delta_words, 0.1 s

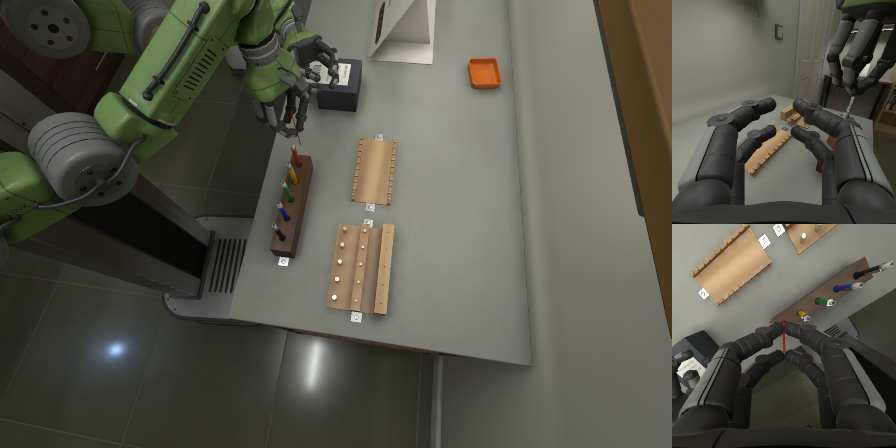R -115 501 413, 11 99 -9, -66 0 -75, 0, tips 19 -7 147, 18 8 147, -18 8 146, -18 -8 146. L -52 527 551, 44 0 -90, -90 0 -44, 18, tips 18 17 147, 18 -17 147, -18 -17 147, -18 17 146. Base. Camera 716, -4 93 37, 100 5 0

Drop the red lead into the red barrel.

R left 18 down 2 away 17 tipaway 0t500501499i500498499m500500500r500500500 L right 0 close 1t500500500i500500500m500500500r500500500 B500500500
